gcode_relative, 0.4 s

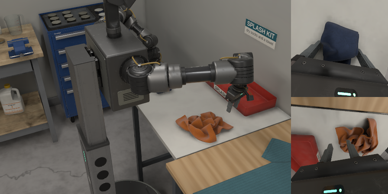R 564 -201 972, -5 16 -99, -95 -31 0, 44. L 399 314 855, 1 -42 -91, -100 -3 0, 110. Base. Camera -326 -1337 1990, 29 78 -56, 92 -38 -5

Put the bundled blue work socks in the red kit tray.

T2 G91 G1 X-0.8 Y0.2 Z-0.1 A-0.3 B0.0 C0.0 S83.2
